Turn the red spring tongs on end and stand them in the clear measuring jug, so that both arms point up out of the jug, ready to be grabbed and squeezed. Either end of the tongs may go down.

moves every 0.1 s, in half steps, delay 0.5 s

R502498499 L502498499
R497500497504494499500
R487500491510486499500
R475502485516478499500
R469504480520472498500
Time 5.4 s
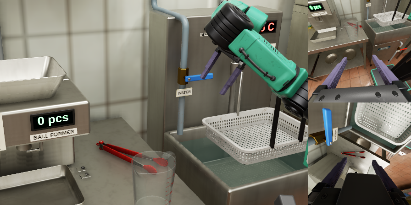C521 R546600555453588500562533429080e544540491 L540622397478553582597501526080e626602333

R467508479520470496500
R464512477520470496500
R463516480522468496500
R463520480522468496500
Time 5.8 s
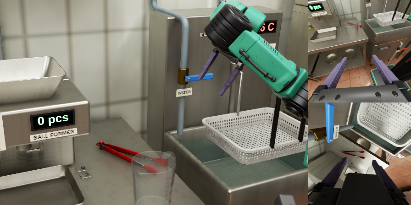C521 R544600554453589501567536435080e543540489 L540622397478553582597500526080e626602333

R460522478522468496500
R460526478520468496500
R461528480520468496500
R463530482521468494500e497520463
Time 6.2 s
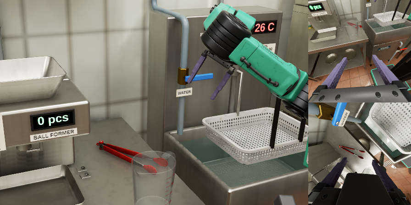C521 R535602550455589505580542458080e541543480 L540622397478553582597500526080e626602333

R463532482521468494500
R461534482519468494500
R462536484519468494500
R462538486521468494500
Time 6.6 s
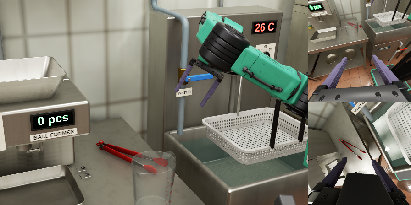C521 R526608545457590508589544485080e539547471 L540622397478553582597500526080e626602333

R465540488521470492500
R465542488519468492500
R468544491519468492500
R469544493519468492500
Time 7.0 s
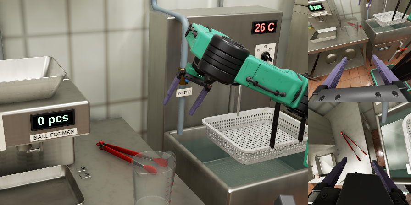C521 R517616541459590512591540514080e538552464 L540622397478553582597500526080e626602333

R469544495519468492500
R470544498521468492500
R475544501519470492500
R477544501516472491500e496530499
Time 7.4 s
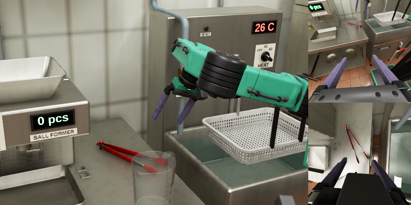C521 R509625539461591516586530541080e536559459 L540622397478553582596500526080e626602333

R480538504516474491500e496528501
R485534505515476494500e497524503
R489530505513478494500e498524501
R492526507511482495500
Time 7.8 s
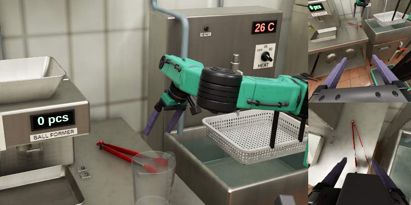C521 R502635538463591520575517564080e535567456 L540622397478553582596500526080e626602333

R495516506507488496500
hold
hold
hold
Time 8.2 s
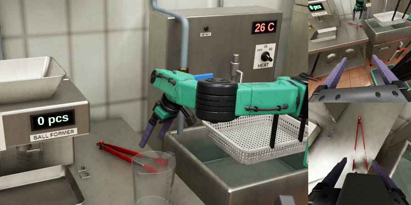C521 R498644538465591523562505578080e535573457 L540622397478553582596500526080e626602333

hold
hold
R502496501
hold
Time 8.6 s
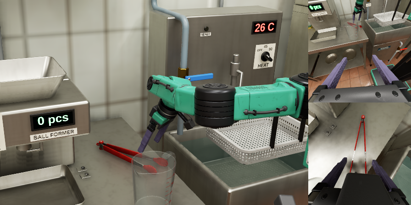C521 R496647539465591524556500583080e534577457 L540622397478553582597500526080e626602333

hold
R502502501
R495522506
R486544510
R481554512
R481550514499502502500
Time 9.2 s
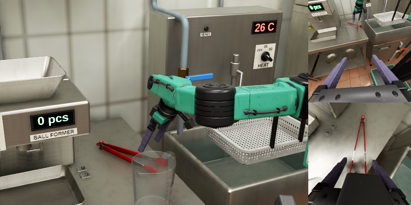C521 R497646539465591524556500583080e534576457 L540622397478553582597500526080e626602333

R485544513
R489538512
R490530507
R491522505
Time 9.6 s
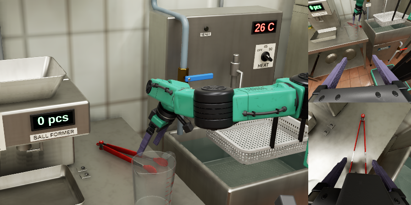C521 R495651540465591524556500583080e533579459 L540622396478553582597501526080e626602333

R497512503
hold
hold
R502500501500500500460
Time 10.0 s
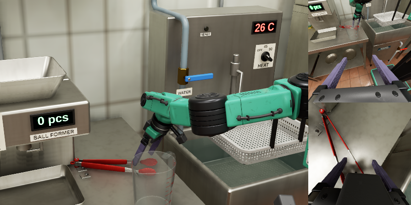C521 R491662543465591523557501582080e532585464 L540622397478553582596500526080e626602333

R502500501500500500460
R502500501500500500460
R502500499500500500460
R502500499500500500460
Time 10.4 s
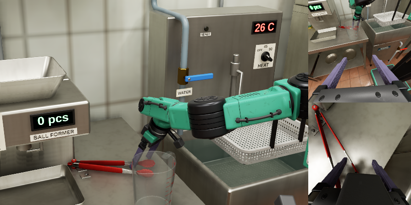C521 R490665544465591524557501582080e532587465 L540622397478553582597500526080e626602333

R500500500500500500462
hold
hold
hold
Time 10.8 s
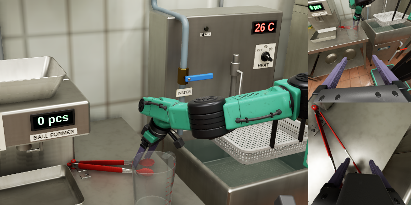C521 R490665544465591524557500582046e532587465 L540622396478553582597500526080e626602333

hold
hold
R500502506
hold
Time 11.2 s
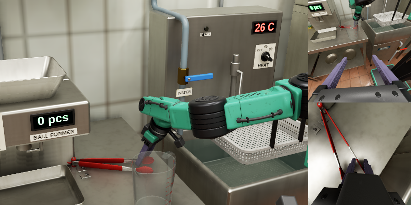C521 R490664543465591523555501583025e532587465 L541622396477553582596501526080e626602333

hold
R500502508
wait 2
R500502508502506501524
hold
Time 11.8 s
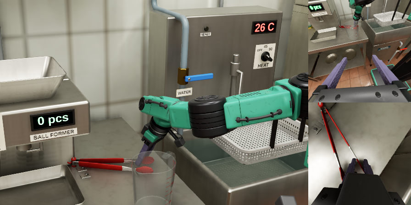C521 R490664543465591522554501584024e532587466 L540622396478553582597501526080e626602333

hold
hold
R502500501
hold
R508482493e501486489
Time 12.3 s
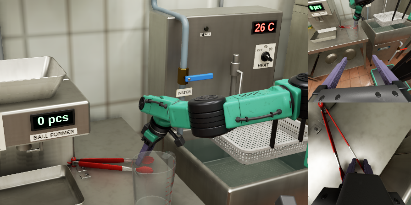C521 R490664543465591521554501584023e532587466 L540622396478553582597501526080e626602333

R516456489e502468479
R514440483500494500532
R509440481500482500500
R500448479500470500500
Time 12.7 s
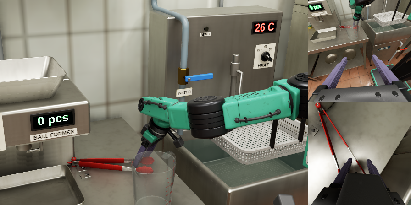C521 R490665544465591523556501583047e532587466 L540622397478553582597500526080e626602333

R490462482499464498500
R483478486500464500500
R480488489501468502500
R483496491501470502500
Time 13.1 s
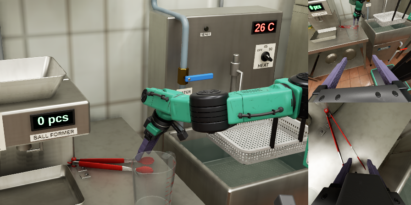C521 R492656542464591523553500584056e532582462 L540622397478553582597500526080e626602333

R485502492501472502500
R488506493501476502500
R493508496501480502500
R495508497501486502500
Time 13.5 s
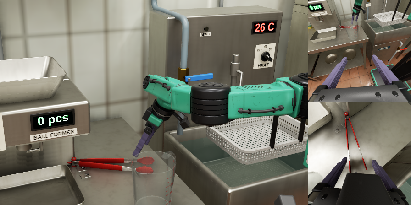C521 R489649538459590513530500595080e532578462 L540622397478553582597500526080e626602333

hold
hold
hold
R493520496500496500500e498502509
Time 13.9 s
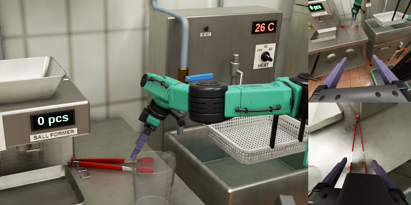C521 R486650536457590505511499599080e531578466 L540622397478553582597500526080e626602333

R481542493499492498500e498518513
R478548496e498528515 L502500501
R479546500
R484538501
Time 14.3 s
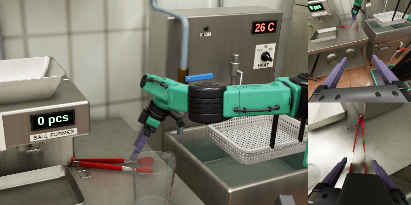C521 R485651536456590504507499600080e531579467 L540622397478553582597500526080e626602333

R490526501
R496512499
hold
hold
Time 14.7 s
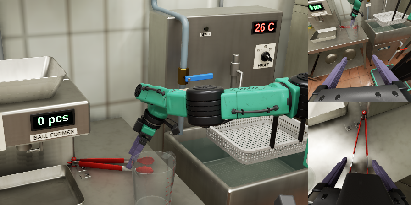C521 R481659535457590502503500600080e531582470 L540622397478553582596500526080e626602333

R502498499498500501460
R502498499498500501460
R502498501500500500460
R502498499500500500490
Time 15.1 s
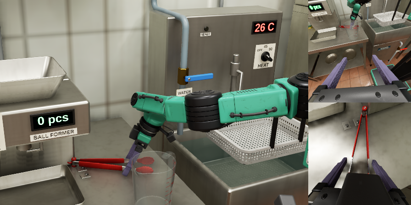C521 R478665535457590502503500600080e531586472 L540622397478553582597500526080e626602333

R502498499500500500490
R502498499500500500490
R502498499500500500490
R502498499500500500490
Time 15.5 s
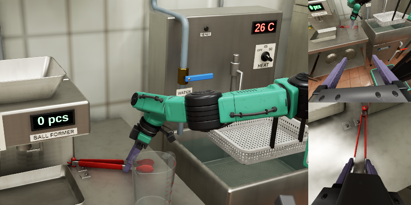C521 R479665535457590501504500600029e531586472 L540622397478553582597500526080e626602333

R502498499501500502491
R502498499501500502490
R502498499500500500490
R502498499500500500495
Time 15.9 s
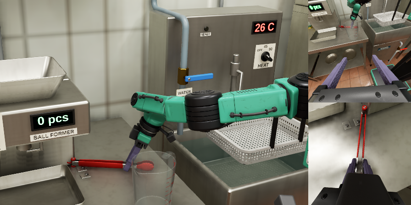C521 R479665535457590501504500600019e531586472 L540622397478553582597500526080e626602333

R502498501500500500494
R502498501500500500494
R502498501500500500495
R502498499500500500495
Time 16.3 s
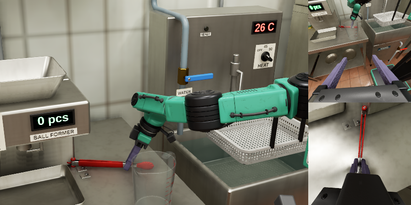C521 R478665535457590502504500600011e531586472 L540622397478553582597500526080e626602333

R502498499500500500495
hold
hold
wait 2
R523476501496504501500
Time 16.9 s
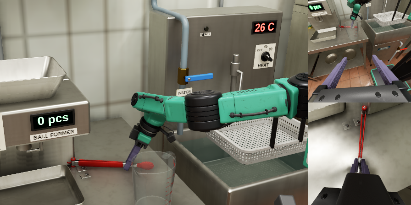C521 R478665535457590502503500600009e531586472 L540622397478553582597500526080e626602333

R544452501492508500500
R553434497485516500500
R553422490479524500500e500444492
R547418484475528499500e503438491
R538418480473528500500e506442492
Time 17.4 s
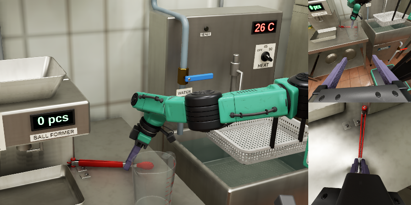C521 R479665535457590501504500600009e531586472 L540622397478553582597500526080e626602333

R529418477472528498500e508448493
R522418475472528498500e510448493
R517418472472528498500
R514418469474528497500
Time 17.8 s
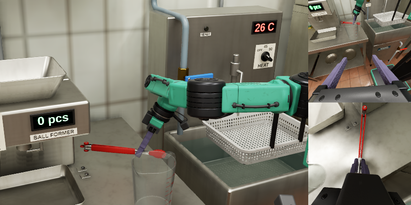C521 R489650534456590497518512598009e531577469 L540622397478553582597500526080e626602333

R509422466474528495500
R504424463472528496500
R501426462472528496500
R499430461473528493500
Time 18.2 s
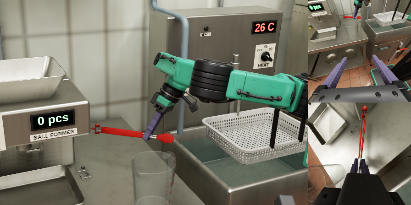C521 R495633529456589489538530588009e532565467 L540622397478553582597500526080e626602333

R496432459473526493500
R496434459473526493500
R496438457473526493500e523468487
R494442458474526491500
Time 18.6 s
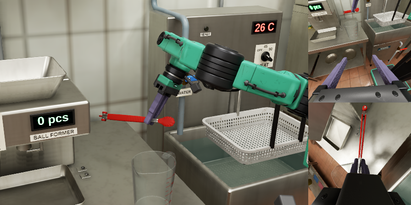C521 R496617522455587481556544570009e536556464 L540622397478553582597500526080e626602333

R494446458474526491500
R493450456474526491500
R493452456474526491500
R493454456474524489500
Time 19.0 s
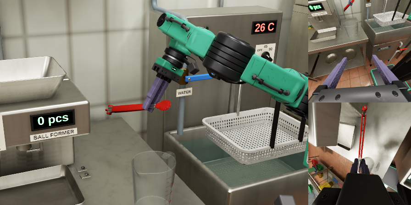C521 R495603513456585473571552547009e540550461 L540622397478553582597500526080e626602333

R494460458473524487500e526470496
R494464458473526487500e528468496
R496466457474526489500e522480491
R498470457473524487500e517488489
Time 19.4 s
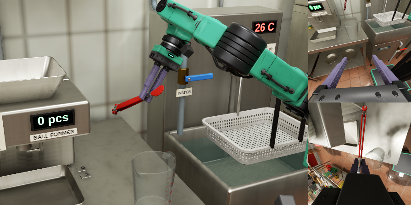C521 R493592504456583466582553521009e544545458 L540622397478553582597500526080e626602333

R498474457475524487500e523482493
R498476457475524485500e525480493
R500480458475522485500e521484494
R503484460475522485500e524482497
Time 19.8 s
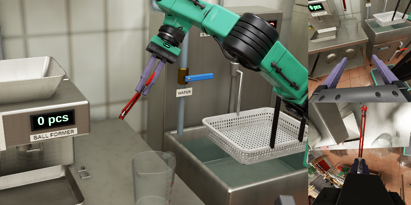C521 R491584494456580458589546495009e549539456 L540622397478553582597500526080e626602333

R503490461476522484500e522486496
R504494463476520484500e520488496
R507496467478518483500e518486499
R506498471481516485500e516490497
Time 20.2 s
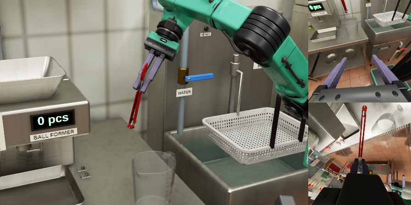C521 R490579485457576451590532471009e554536454 L540622397478553582597500526080e626602333

R505500475484514488500e514490498
R506502479486510489500e515488502
R505500488492506494500e511492503
hold
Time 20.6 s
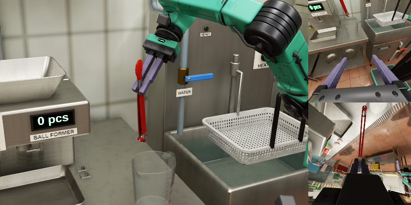C521 R490578476458571444587514452009e559533453 L540622397478553582597500526080e626602333

hold
hold
hold
hold
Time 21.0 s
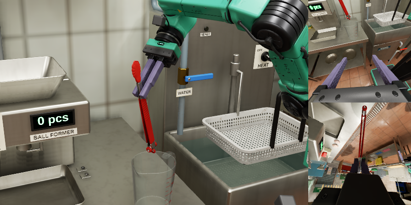C521 R490578471459569440583500444009e562530453 L540622397478553582597500526080e626602333

R506526507498500501500
R507556510497500503500
R507576510495500504500
R507586508494500502500e470514511
R507588508e469516514
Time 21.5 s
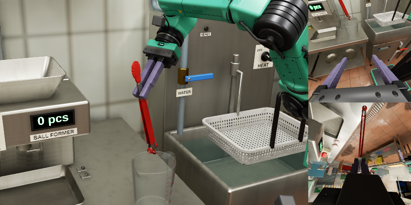C521 R490578471459569440582500443009e563530453 L540622397478553582597500526080e626602333

R506582507498502501500e469520514
R506572505499500502500e468520512
R506562505e470520513
R506554505500500500500
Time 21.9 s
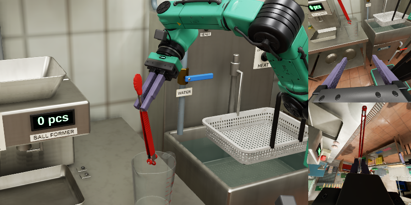C521 R491589472457566438582500443009e560531454 L540622397478553582597500526080e626602333

R505546503498502501500
R504536501
R502526501
R502514501
